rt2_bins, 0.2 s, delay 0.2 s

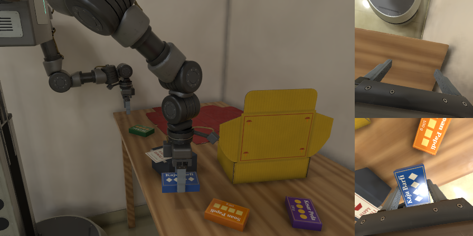R 490 -491 73, -1 0 -100, -21 -98 0, 64. L 432 300 39, 0 0 -100, 0 100 0, 110. Base. Camera 307 -1082 475, 27 90 -34, 96 -28 0

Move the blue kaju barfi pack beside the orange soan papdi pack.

0 128 128 120 129 127 130 69 128 128 128 128 128 128 0 128 128 128
